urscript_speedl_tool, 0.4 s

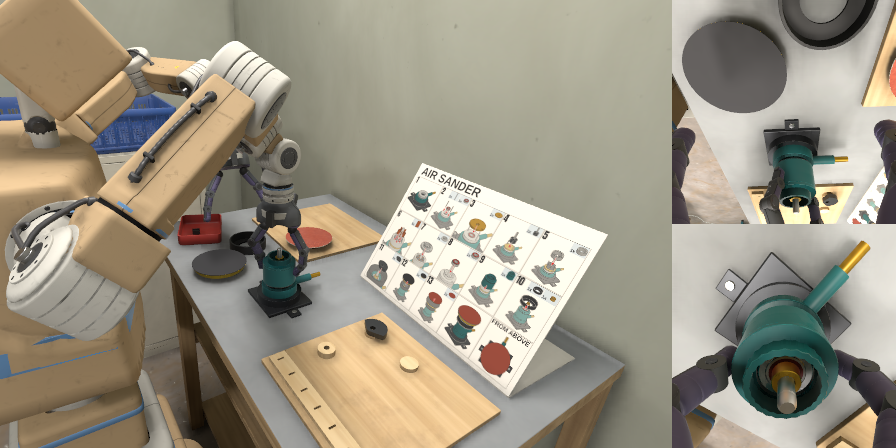R -95 445 764, 1 100 -3, 95 -2 -32, 60, tips 0 -38 146, 0 38 146. L -210 388 917, 19 94 -28, 83 0 55, 126, tips 0 75 146, 0 -74 147. Base. Camera 524, 2 41 91, 100 -5 0

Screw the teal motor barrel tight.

speedl(in_tool([-0.001, 0.000, -0.001, 0.04, -0.05, 1.87]), a=5) # right
rq_move(164) # right
set_thumb([0.000, 0.002, -0.001]) # right
set_index([0.000, 0.000, 0.000]) # right
speedl(in_tool([0.000, 0.000, 0.000, 0.00, 0.00, 0.00]), a=5) # left
rq_move(0) # left
set_thumb([0.000, 0.000, 0.000]) # left
set_index([0.000, 0.000, 0.000]) # left
set_base([0.000, 0.000, 0.000])
